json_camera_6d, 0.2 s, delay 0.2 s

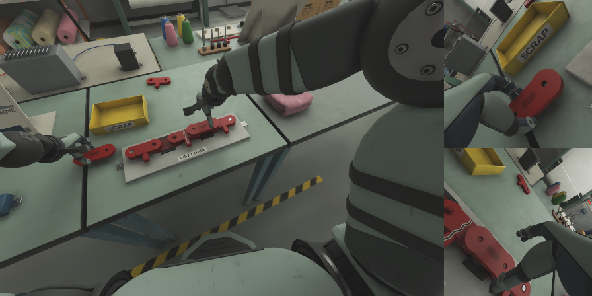R -53 -106 531, 0 58 82, -42 -74 52, 81, tips 13 -8 104, 20 87 105, 5 88 105, -8 34 56. L -420 23 506, 2 55 83, 40 76 -51, 43, tips 13 -13 104, 20 -69 105, 5 -69 105, -8 -36 47. Base. Camera 458, 0 -57 -82
{"right": {"position": [-0.053, -0.106, 0.531], "rotation": [-0.906, 0.348, -0.241, -0.423, -0.739, 0.524], "gripper": 0.081, "thumb": [0.013, -0.008, 0.104], "index": [0.020, 0.087, 0.105], "middle": [0.005, 0.088, 0.105], "ring": [-0.008, 0.034, 0.056]}, "left": {"position": [-0.420, 0.023, 0.506], "rotation": [0.916, -0.341, 0.210, 0.400, 0.759, -0.514], "gripper": 0.043, "thumb": [0.013, -0.013, 0.104], "index": [0.020, -0.069, 0.105], "middle": [0.005, -0.069, 0.105], "ring": [-0.008, -0.036, 0.047]}, "base": [0.000, 0.000, 0.000]}

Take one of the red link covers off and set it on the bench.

{"right": {"position": [-0.053, -0.106, 0.532], "rotation": [-0.908, 0.346, -0.237, -0.420, -0.740, 0.525], "gripper": 0.081, "thumb": [0.013, -0.008, 0.104], "index": [0.020, 0.087, 0.105], "middle": [0.006, 0.088, 0.105], "ring": [-0.008, 0.034, 0.055]}, "left": {"position": [-0.419, 0.033, 0.519], "rotation": [0.916, -0.341, 0.209, 0.400, 0.758, -0.515], "gripper": 0.028, "thumb": [0.015, -0.042, 0.096], "index": [0.019, -0.055, 0.103], "middle": [0.005, -0.052, 0.101], "ring": [-0.008, -0.036, 0.047]}, "base": [0.000, 0.000, 0.000]}
